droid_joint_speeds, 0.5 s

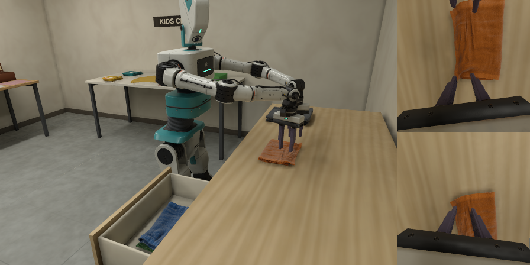R joints 80 9 -88 51 82 -84 -29, 589 -85 879, 0 0 -100, -95 31 -1, 42. L joints 81 12 -91 53 -97 80 -45, 606 108 879, 6 0 -100, -100 -7 -6, 42. Torso joints 403. Base. Camera 740 -1341 1436, -41 84 -36, 91 42 -3

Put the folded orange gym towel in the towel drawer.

[0.00, 0.04, 0.01, 0.13, 0.00, -0.04, -0.43, 0.67, 0.01, 0.03, 0.01, 0.12, 0.06, 0.11, -0.05, 0.67, 0.000, 0.000, 0.000, 0.000]
